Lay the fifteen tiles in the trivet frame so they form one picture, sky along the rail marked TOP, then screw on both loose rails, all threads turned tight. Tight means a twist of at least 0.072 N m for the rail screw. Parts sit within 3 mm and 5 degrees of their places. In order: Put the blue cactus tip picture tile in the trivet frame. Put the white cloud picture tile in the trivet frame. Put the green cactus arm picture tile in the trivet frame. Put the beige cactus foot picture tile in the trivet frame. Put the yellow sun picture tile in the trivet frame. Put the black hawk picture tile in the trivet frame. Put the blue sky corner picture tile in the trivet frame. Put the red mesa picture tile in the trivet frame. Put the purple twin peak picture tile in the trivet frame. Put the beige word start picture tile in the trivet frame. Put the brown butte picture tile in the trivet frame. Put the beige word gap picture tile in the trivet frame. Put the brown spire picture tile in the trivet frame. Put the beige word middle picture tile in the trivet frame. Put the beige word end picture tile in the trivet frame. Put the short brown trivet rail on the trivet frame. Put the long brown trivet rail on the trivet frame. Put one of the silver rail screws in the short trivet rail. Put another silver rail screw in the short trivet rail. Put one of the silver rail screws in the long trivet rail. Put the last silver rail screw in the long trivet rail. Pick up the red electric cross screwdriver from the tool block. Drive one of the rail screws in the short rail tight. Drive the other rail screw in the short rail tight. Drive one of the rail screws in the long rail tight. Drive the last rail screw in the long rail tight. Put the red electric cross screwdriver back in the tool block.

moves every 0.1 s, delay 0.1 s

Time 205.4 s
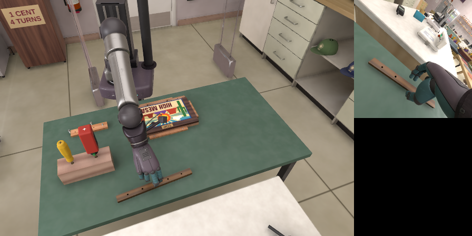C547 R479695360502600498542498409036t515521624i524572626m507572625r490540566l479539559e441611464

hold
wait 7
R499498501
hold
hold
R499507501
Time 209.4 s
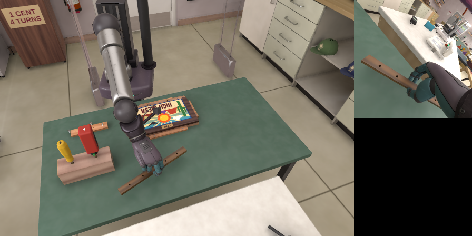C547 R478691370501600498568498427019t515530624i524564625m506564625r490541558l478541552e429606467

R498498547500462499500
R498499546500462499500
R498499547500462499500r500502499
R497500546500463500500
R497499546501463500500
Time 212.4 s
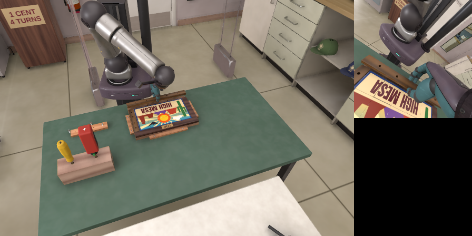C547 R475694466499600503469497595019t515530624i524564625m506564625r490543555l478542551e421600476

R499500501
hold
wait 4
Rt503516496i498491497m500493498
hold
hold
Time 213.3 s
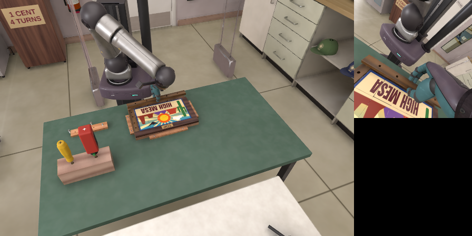C547 R475694466499600503468497595019t515530624i523564625m507564625r490543555l478542551e421600476

hold
R498502502500501500500
R498505503500502500500
R498507503
R499508502t501516495m499494498
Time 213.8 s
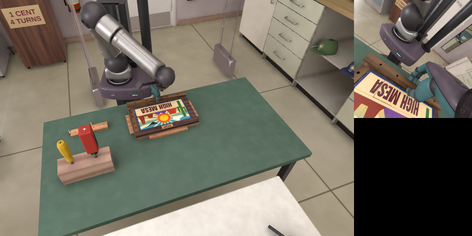C547 R475695466499600503469497595019t516529624i523563625m507563625r490543555l478542551e421600475

R499506500
R499505500
R499503500
R499502500
R499502500
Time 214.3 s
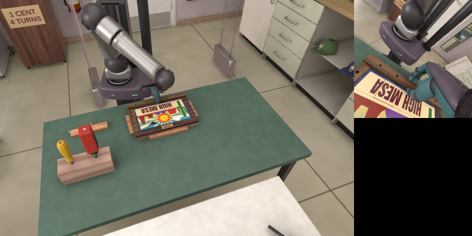C547 R475697466499600503470497595019t515530624i523564625m506564625r490543555l478542551e422601474

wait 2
R499501501
hold
R498501501
R498501500t500515495
hold
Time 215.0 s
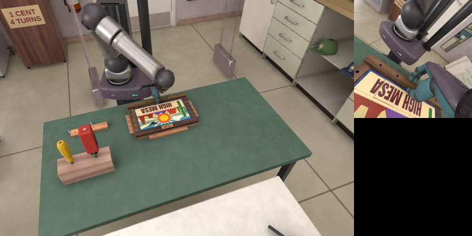C547 R475697466499600503470497595019t515530624i523564625m506564625r490543555l478542551e422601474

R499502499
R500501499
R501501500
hold
R500500502
hold
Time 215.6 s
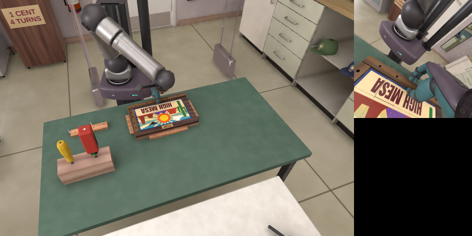C547 R475698465499600503470497595019t515530624i523564625m506564625r490543555l478542551e422601473

R499500502
hold
hold
Rt500508498i500495499m500496499
R499499501t500501500i500501500m500499500
Rt500498500i500502500m500502500
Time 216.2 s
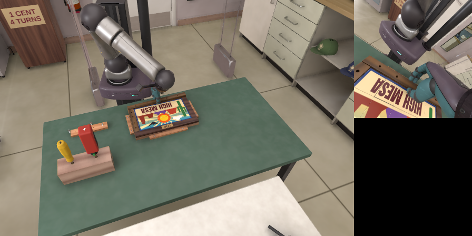C547 R475698466499600503470497595020t515529624i523564626m506564626r490543555l478542551e422601474

Rt500496500i499504500m500504500
Ri500503500
hold
Ri500501500
hold
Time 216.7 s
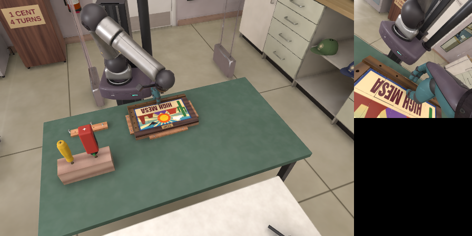C547 R475698466499600503470497595028t515526624i523568625m506568626r490543555l478542551e422601474

R499498501i500501500m500501500r500499502l500499501
R499496501
R499491501r500497503l501497503
R499485501r500498505l501498505
R499481501t500499501i501500500r500499504l501499503
R498480501r500500503l500500502
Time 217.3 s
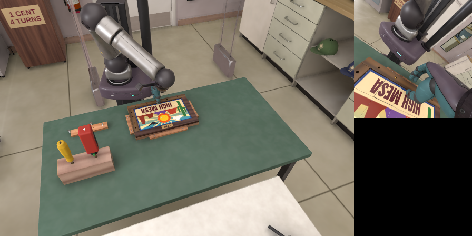C547 R475695466499600503470497595029t515525624i523569626m506569626r490540560l479539555e421600476

R499484501r500500502l500500502
Rr500500502
Rr500500502
Rr500500502l501500502
Rr500500502
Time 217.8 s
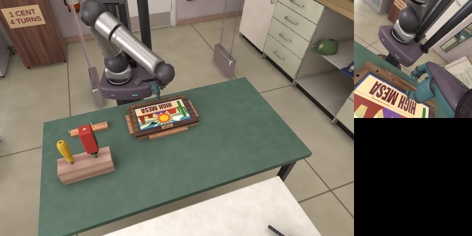C547 R475690466499600503470497595030t514524625i524569626m506569626r490541564l479539558e421599478

Rr500500502
Rl500500501
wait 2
Rt501499500i500502501m500499499
Rt500491501i498511502m499490493
Rt500478501i496524501m499480478
Rt500469499i495530498m500476461
Rt500472497i494526496m501485459
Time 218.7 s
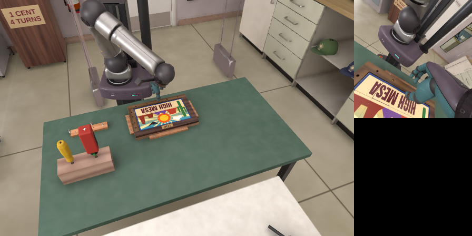C547 R475690466499600503470497595044t515511626i521586628m505554611r490541566l479539559e421599478

Ri495514497m501494475
Rm501499490
Rm500500495
Ri499500500
R494499498499504500500t500514501i499492501
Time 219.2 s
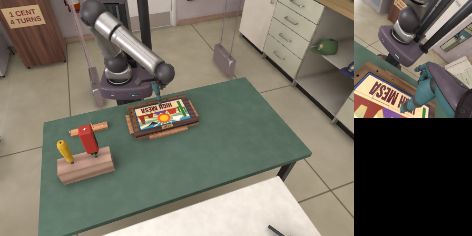C547 R475690466499600503470497595071t515488623i516605624m506543576r490541566l479539559e421599478

R481500492499513500500t500517501i499489501
R467500485499524500500t501515501i500487501
R454501479499533499500t500513500i500487500
R447500475499538499500t500515500i500487500
R442501474499541500500t500514500i500488500
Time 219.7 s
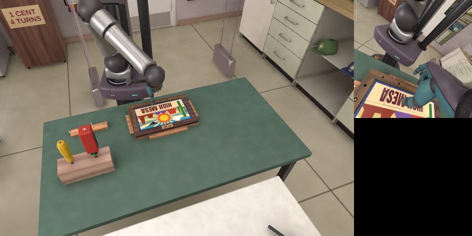C547 R466691461500600502493498600043t515508624i515588625m506543575r490541566l479539559e415596485

R441501473499543500500t500512500i500487500
R440501473500543500500t500509500i500488500
R441501473499543500500t500508500i500488500
R440501472499543500500t500508500i500489500
R441501472499543501500t500501499i500496499
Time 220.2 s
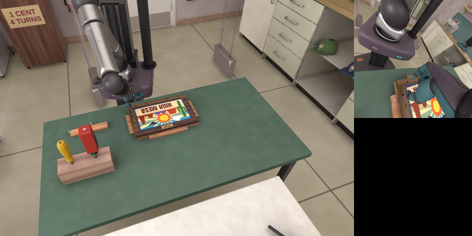C547 R444691450501600502547498588016t515525624i515570625m506543574r490541566l479539559e410594494

R440501472499543501500t501500500i500498500
R441500473500543501500t500501500i500497500
R441501472499543501500t501509498i501491498m500500498r500500498l500500499
R441501473500543501500t500501500i500498500m500501500r500500501l501500500
R441502472499543501500t500502500i500498500m500501500r500500501
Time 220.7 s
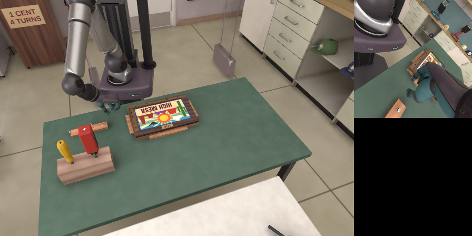C547 R424691441501600501585499553009t515529624i515563625m506543574r490541565l479539559e406594496

R443503474499542501500t500506499i501494499m500500499r500500499l500500499
R448507476499538501500t500499500i500501500m500500501r500499500l500500501
R458510481500531501500t500499501
R473512488500520500500m500500501r500500501l500500501
R486511494
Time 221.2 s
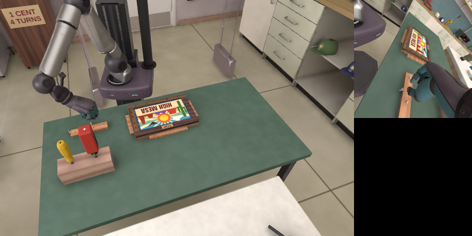C547 R402694430500600500600500500007t515531624i516562625m506544575r490540566l479539560e400595495

hold
hold
hold
hold
hold
hold
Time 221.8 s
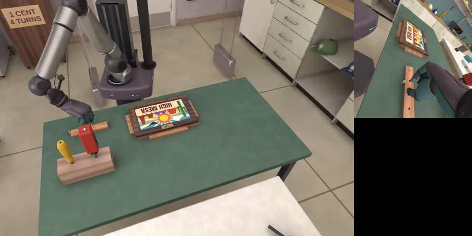C547 R400696429500600500600500494008t515530625i516563625m506544574r490540566l478539560e399596494

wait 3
R501500501
hold
hold
R503504508
R506509514
R506513515
R505515512
hold
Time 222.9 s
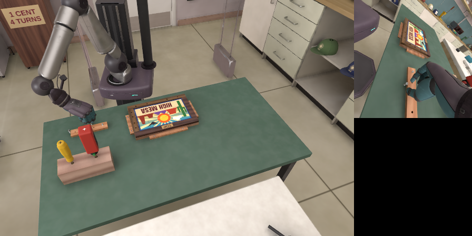C547 R402699432500600500600500494008t515530625i516563625m506544574r490540566l479539560e399595495

R501507504
hold
hold
hold
hold
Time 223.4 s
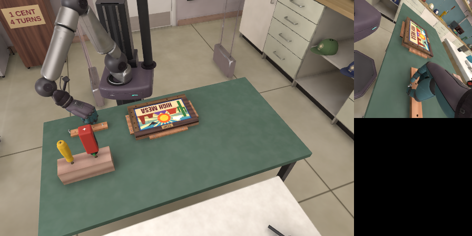C547 R402701433500600500600500494008t515530625i516563625m506544574r490540566l479539560e399596495

hold
Rt500506500i500497501
hold
Rt500506499i500496500
Rt500506500i501494500
Ri501494500
Rt500502500i500498500
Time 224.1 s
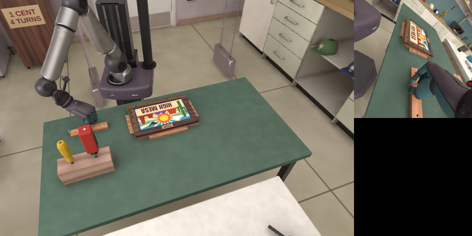C547 R402701433500600500600500494000t515537625i516558626m506544574r490540566l479539560e399596495

Rt500501499i500498499m500500499r500500499l500500499
Rm500500498
R500499500r500500498l501500498
R500497500m500500498
R500493500
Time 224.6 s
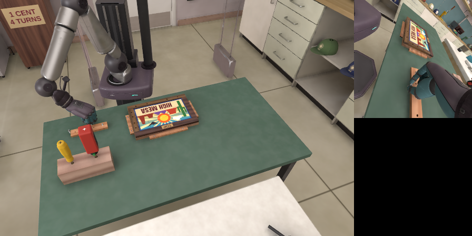C547 R402701433500600500600500494000t515536624i516558626m506544572r490540564l479539558e399596495

R500489501
R501482502
R503474502500499500500
R515471506500496500500
R533474511500490500500
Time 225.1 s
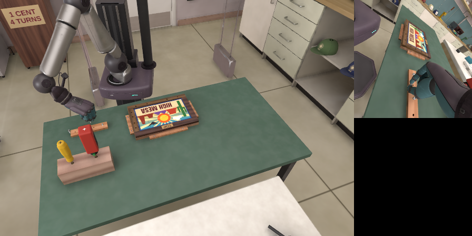C547 R403694433500600500600500495000t515536624i516558626m506544572r490540564l479539558e402594498

R552481517500485500500
R565489521500481500500
R571494524500480500500
R574497525500479500500
R574499525500479500500
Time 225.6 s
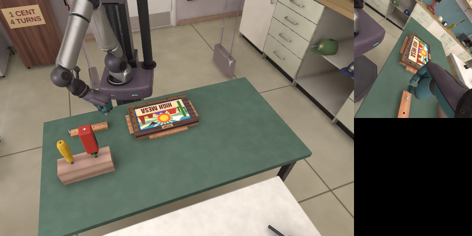C547 R426690440500600500598500518000t515536624i516558626m506544572r490540564l479539558e412591505

R572499524500479500500
R564501522500481500500
R553504519500484499500
R537506514500489499500
R522506508
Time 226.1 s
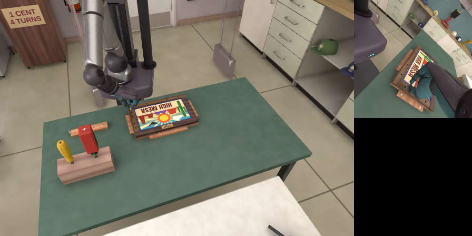C547 R449690448500600500591501541000t515536624i516558626m506544572r490540564l479539558e415591506

R510505504
hold
hold
hold
hold
hold
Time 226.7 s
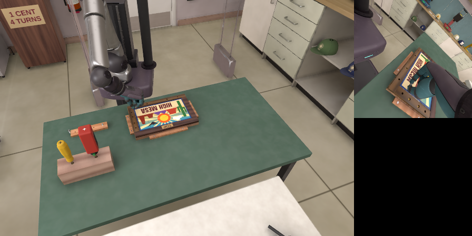C547 R452692449500600500590500543000t515536624i516558626m506544572r490540564l479539558e415591505

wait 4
R499500500
hold
hold
R491500499
R485501498
R480502497
R481503497
R487504498
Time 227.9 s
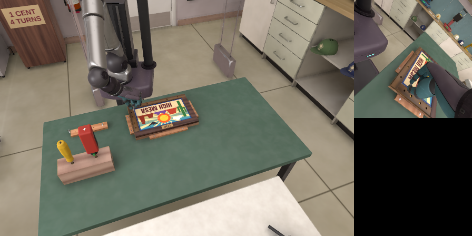C547 R448692448500600500590500543000t515536624i516558626m506544572r490540564l479539558e414591504

R493504499
R498504499
R501503500
R502504500
R502504500
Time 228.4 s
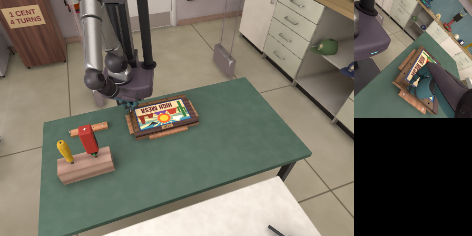C547 R446694447500600500590500543000t515536624i516558626m506544572r490540564l479539558e413592503

R501505500
R500506500
R499507501
R499506501
R499504501
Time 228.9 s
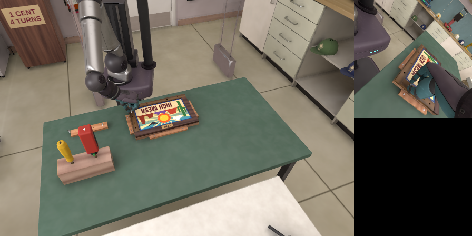C547 R446696447500600500590500543000t515536624i516558626m506544572r490540564l479539558e412592501

R499502501
hold
hold
hold
Rt501502499
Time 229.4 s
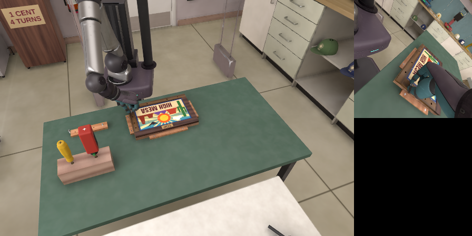C547 R446697447500600500590500543000t515536625i516558626m506544572r490540564l479539558e412592500

Rt500501500i500499500
Rt500499500i500501500
Rt500496500i500503500
Rt500495500i499506500
Rt500495500i499506500m500500501r500500501l500500501
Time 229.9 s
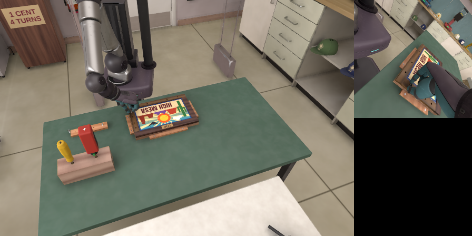C547 R446697447500600500590500543001t515535625i516558626m506544572r490540564l479539558e412592500

Ri499504500m500500502r500500502
hold
Rl500500501
Rm500500501
R499498501
R499496501
R499493501
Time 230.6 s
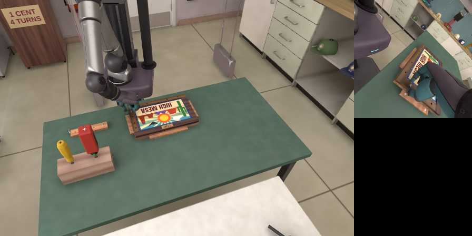C547 R446697447500600500590500543009t515530625i515564626m506544574r490540566l479539559e412592501

R500490501i500499500
R498488500
R487488493500505500500
R473491484500511500500
R456494472500519500500
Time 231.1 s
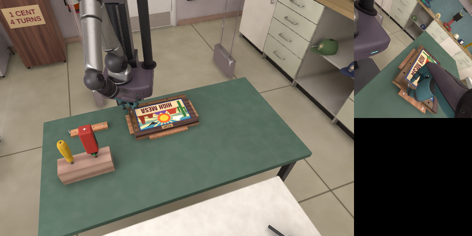C547 R444693445500600500592500539008t515530625i515563626m506544574r490540566l479539559e413592503

R442497464500525500500
R434499459500529500500
R433501459500529500500
R441505464500526500500
R453510472500520500500
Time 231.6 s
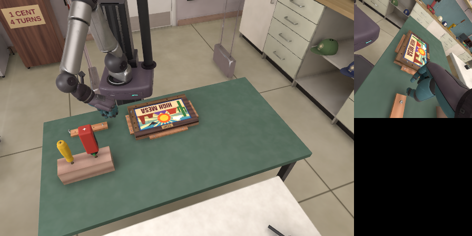C547 R421693431501600500600499506008t515530625i515563626m506544574r490540566l479539559e406593498

R470511483500513501500
R484510492
R494506497499503501500
hold
hold
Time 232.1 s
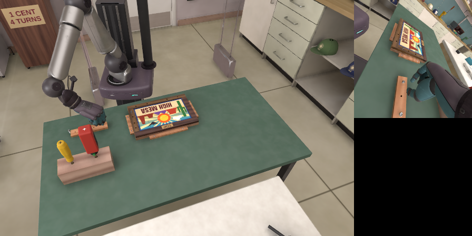C547 R414696426500600500600500494008t515530625i515563626m506544574r490540566l479539559e403595494

hold
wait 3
R503504509
R505509515
R505513516
R504514513
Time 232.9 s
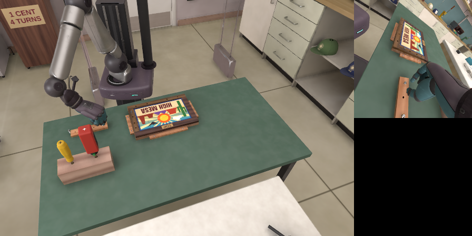C547 R415698429500600500600500494008t515530625i515563626m506544574r490540566l479539559e403594496

R502511507
hold
hold
hold
hold
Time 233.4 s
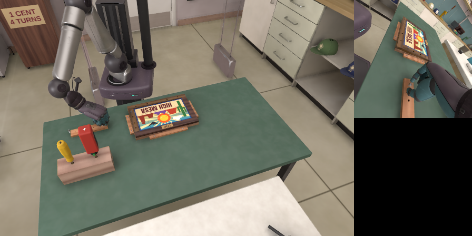C547 R415701431500600500600500494008t515530625i515563626m506544574r490540566l479539559e403595495

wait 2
Rt500505500i501494500
hold
Rt500505500i501493500
Rt500505500i501493500
Rt500505500i501493500
Rt500502499i501496498
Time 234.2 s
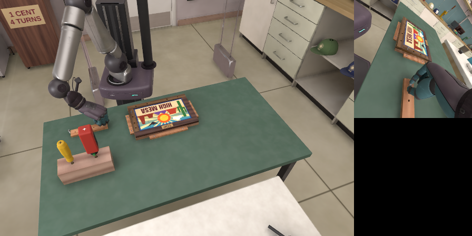C547 R415701431500600500600500494000t515535625i516556627m506544574r490540566l479539559e403595495

R500499501t500502499m500500499r500500499l500500499
R499497501m500500498r500500498
R500494501l500500498
R500489501m500500498
R502482501
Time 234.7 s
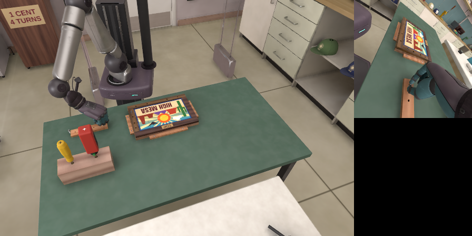C547 R415700431500600500600500494000t515535625i517556625m506544572r490540564l479539558e404594496

R505473500500501500500
R518470499500506500500
R539474497500513500500
R560482495500519500500
R574490494500523500500
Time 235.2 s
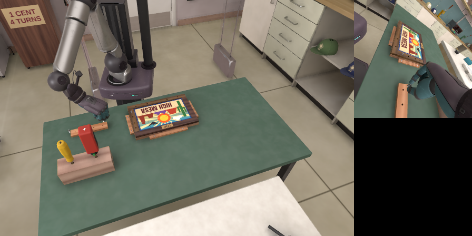C547 R419692430500600500599500490000t515535625i517556625m506544572r490540564l479539557e408592501

R580495493500525499500
R582497493500526499500
R575499494499524499500
R565502495499521499500
R547505497499516499500
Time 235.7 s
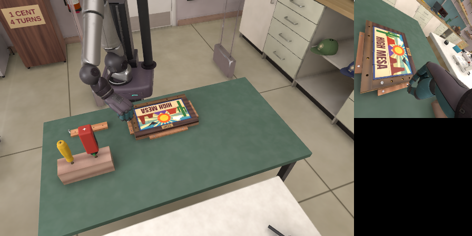C547 R451690427499600500590501457000t515535625i517556625m506544572r490540564l479539557e418590509

R529506498
R514506500
hold
hold
hold
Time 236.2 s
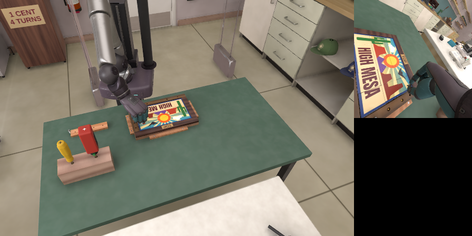C547 R461692426500600500585500447000t515535625i517556625m506544572r490540564l479539557e418591508

hold
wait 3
R490500498
R483500495
R478501493
R478502493
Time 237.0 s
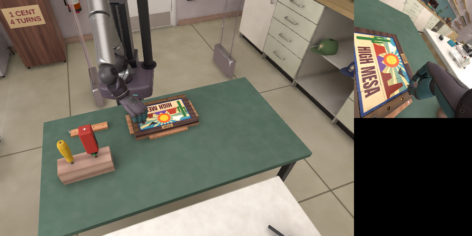C547 R458692425500600500585500447000t515535625i517556625m506544572r490540564l479539557e417591508

R485503495
R491504497
R496504498
R499504498
R500504498
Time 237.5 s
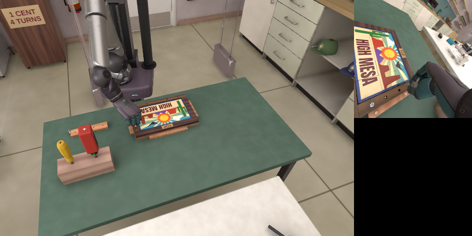C547 R454693423500600500585500447000t515535625i517556625m506544572r490540564l479539557e416591505

R500504498
R500505499
R500506500
R499506501
R499506502
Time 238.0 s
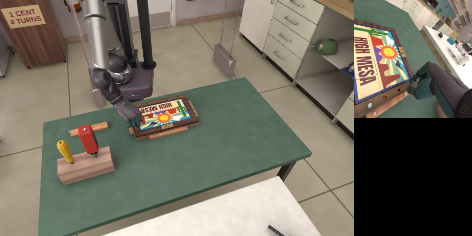C547 R454695422500600500585500447000t515535625i517556625m506544572r490540564l479539557e415591504

hold
hold
hold
hold
Rt501502499i500498500
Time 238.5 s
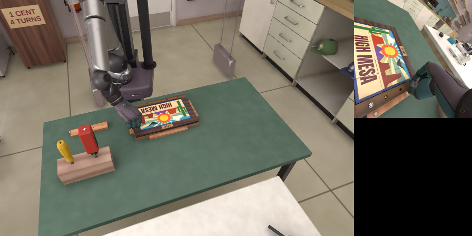C547 R454697423500600500585500447000t515535625i517556625m506544572r490540564l479539557e415591503

Rt500501500i500499500
Rt500499500i500501500
Rt500496500i500503499
Rt500495500i500505500
Rt500495500i499506500m500500501r500500501l500500501
